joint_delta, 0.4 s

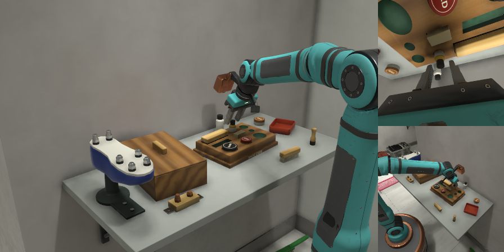R joints 4 -10 118 11 47 -24, 634 -10 93, 44 11 -89, -24 97 0, 40. Camera -588 658 640, 86 -34 -38, -38 -92 -2

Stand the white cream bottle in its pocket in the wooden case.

R529509499684393295500
